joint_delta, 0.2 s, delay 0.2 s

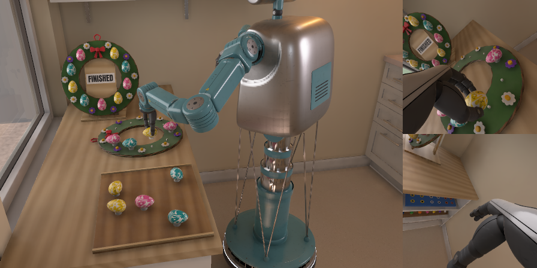R joints 29 17 -15 133 13 -115 24, 442 -203 201, 0 0 -100, 100 0 0, 96, tips 15 -12 123, 21 106 124, 4 106 125. L joints -21 61 19 116 74 -56 -18, 378 404 95, -1 0 -100, -88 48 1, 33, tips 16 -21 124, 24 -68 125, 7 -69 125. Torso joints 333. Base. Camera -621 1267 719, 58 -69 -44, -77 -64 -1

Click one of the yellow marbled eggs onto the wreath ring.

R500500501500501501500500 L520493461482482521497485t502470491i498514496m499516494
